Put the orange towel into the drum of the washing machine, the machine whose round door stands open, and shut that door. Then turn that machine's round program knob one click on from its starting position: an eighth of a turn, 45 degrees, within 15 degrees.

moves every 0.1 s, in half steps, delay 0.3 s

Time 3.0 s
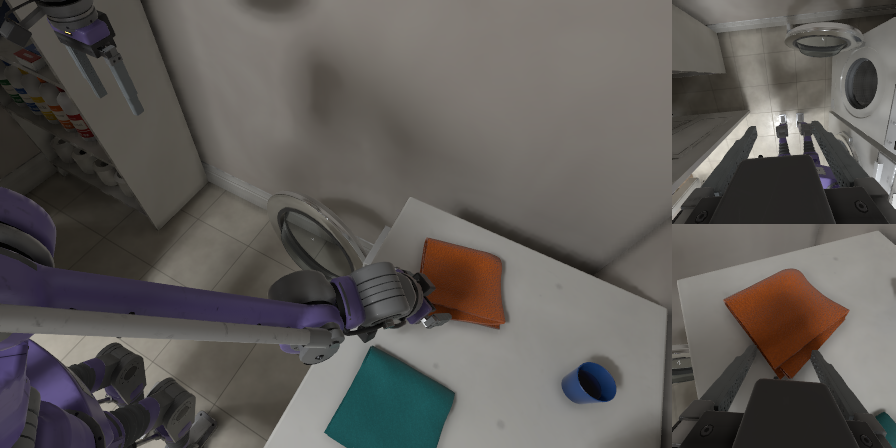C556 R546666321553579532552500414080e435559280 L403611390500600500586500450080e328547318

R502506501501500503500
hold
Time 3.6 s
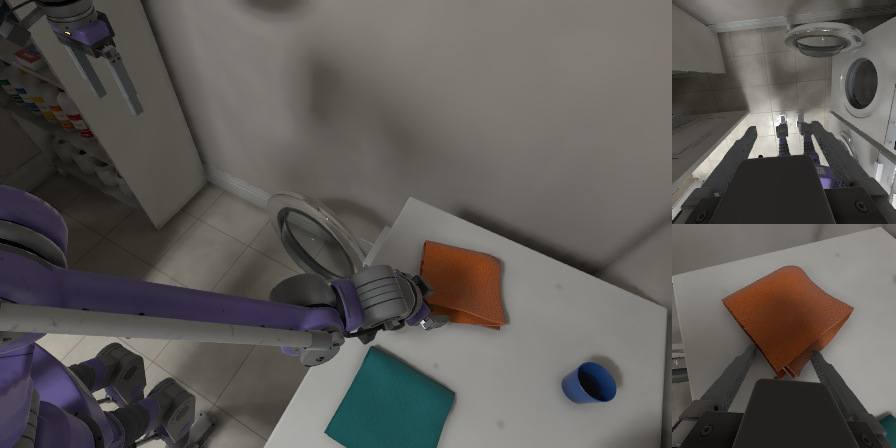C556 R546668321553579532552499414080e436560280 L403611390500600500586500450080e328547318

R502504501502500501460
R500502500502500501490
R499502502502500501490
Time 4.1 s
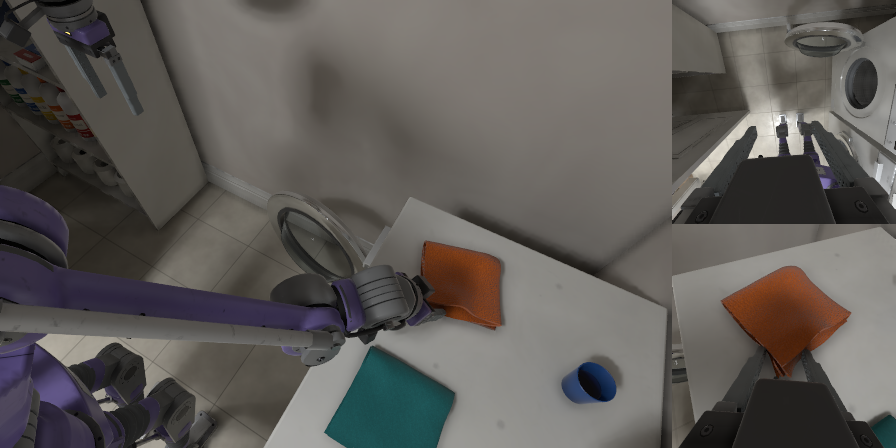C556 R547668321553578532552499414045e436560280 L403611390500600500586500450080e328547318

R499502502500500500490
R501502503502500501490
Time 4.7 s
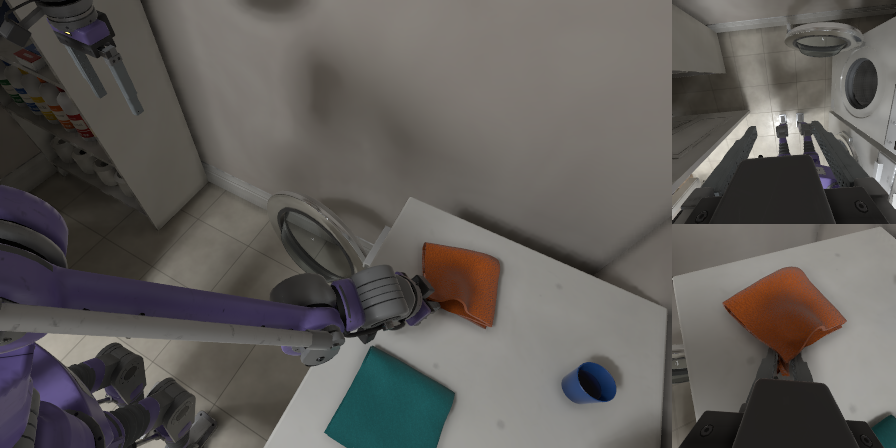C556 R547668321553579532552500414017e436560280 L403611390500600500586500450080e328547318

R500504500500500500494
R500504500499500502494
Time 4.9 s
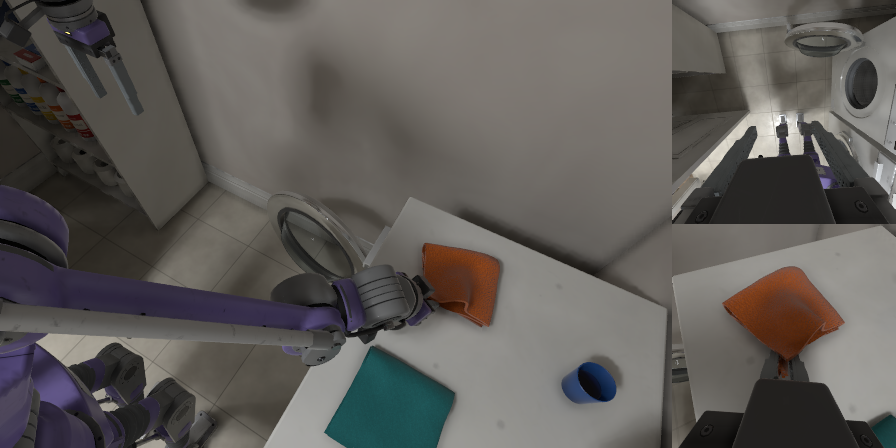C556 R547668321553579532552500414013e436560280 L403611390500600500586500450080e328547318

R499504502499500502494
hold
hold
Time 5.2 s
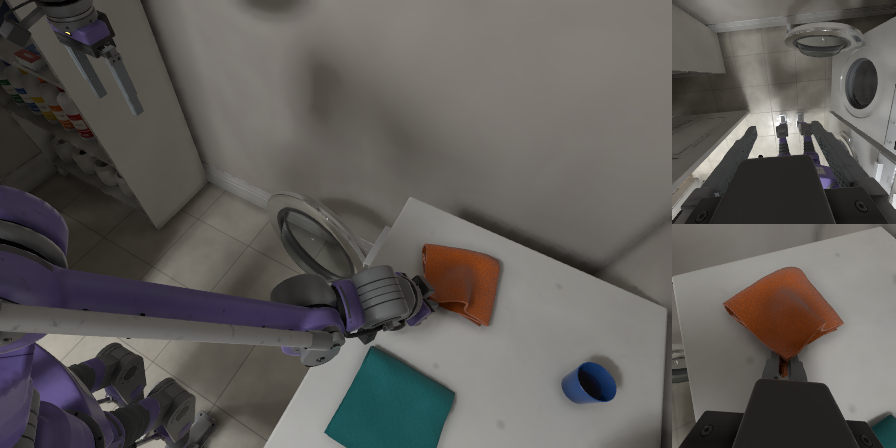C556 R547668321553578532552500414012e436560280 L403611390500600500586500450080e328547318

R496482496498500504500
R492458494
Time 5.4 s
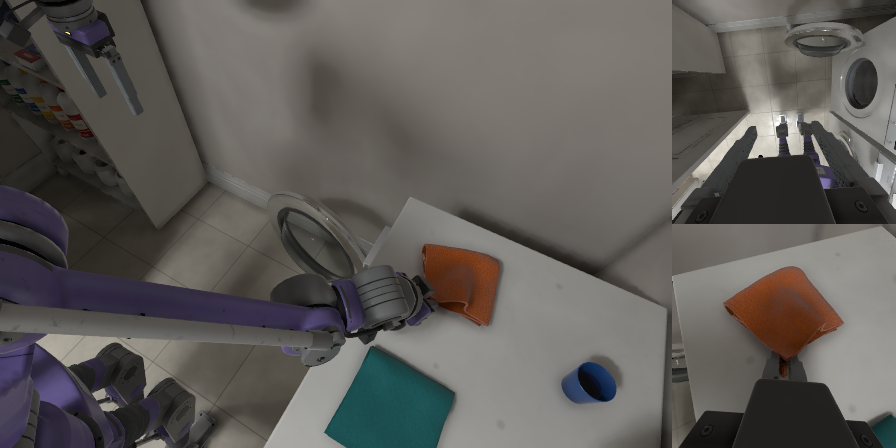C556 R546668321553579532552500414011e436560280 L403611390500600500586500450080e328547318

R491438496501500498500
R491426500504502491500
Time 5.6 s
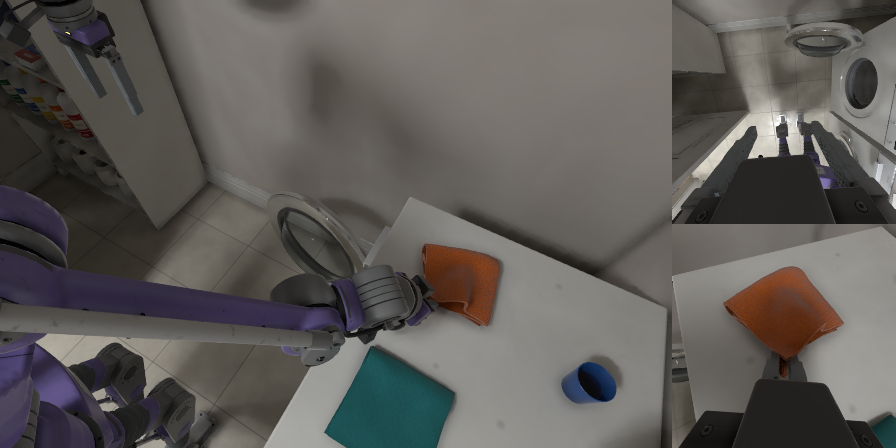C556 R546667321553579532552500415011e436560280 L403611390500600500586500450080e328547318

R493412505509502482500
R492400512513504473500
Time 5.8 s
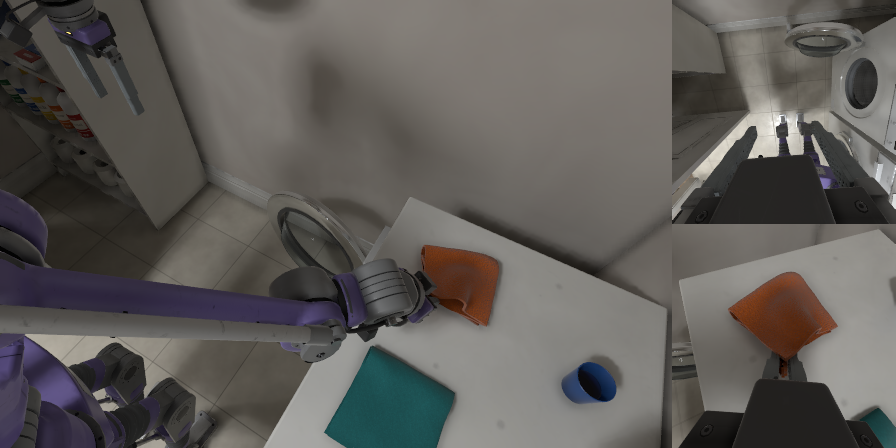C556 R546662320552580531552500415011e433558279 L404611390500600500586500450080e328547318

R485392513518506469500
R475390514518506469500
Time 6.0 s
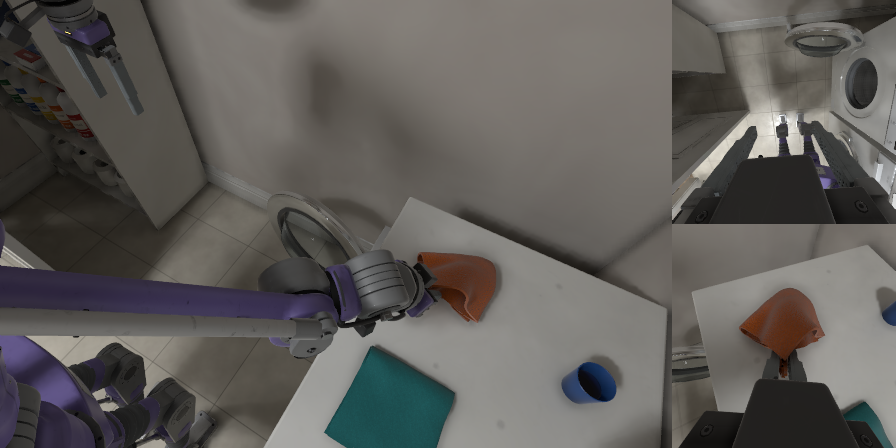C556 R545653320555577532551499414011e428555277 L403611390500600500586500450080e328547318

R459398520516506472500
R444410528514506476500
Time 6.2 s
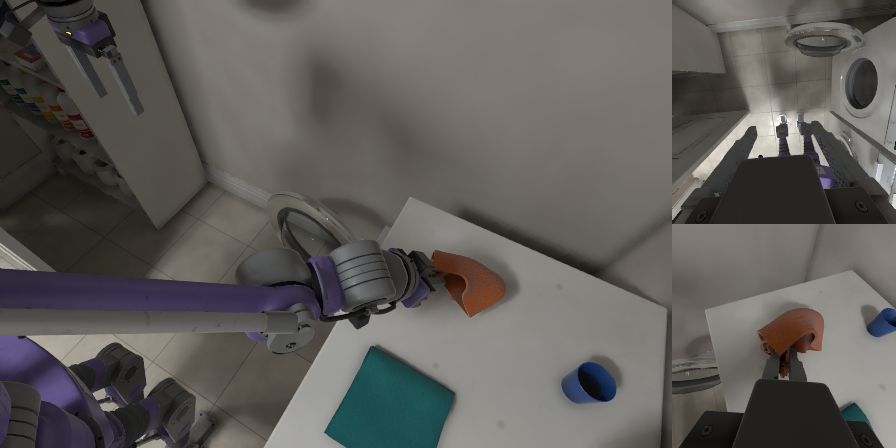C556 R544642322563569535550498414011e420551275 L404611390500600500586500450080e328547318

R427430535513504482500
R413452539512502490500
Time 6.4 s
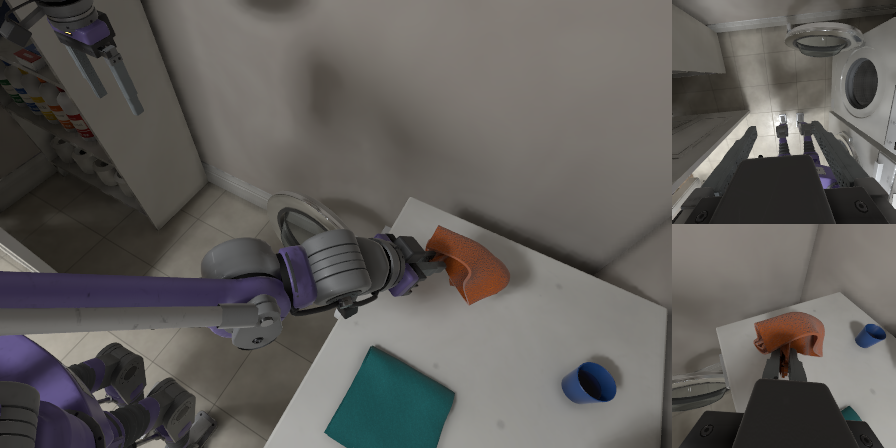C556 R540630323571560538548498412011e411548273 L403611390500600500586500450080e328547318

R404480544509502500500
R401506547506502505500
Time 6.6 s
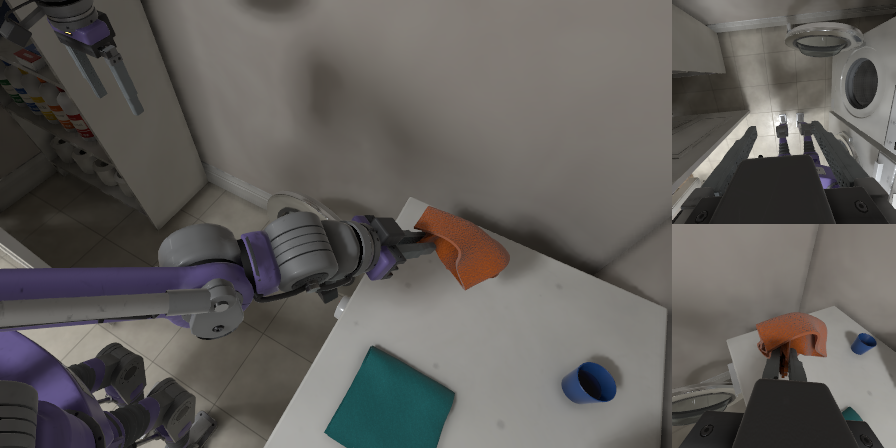C556 R533621327576552539546499411011e401546269 L403611390500600500586500450080e328547318

R403528546504504509500
R405542542504506513500
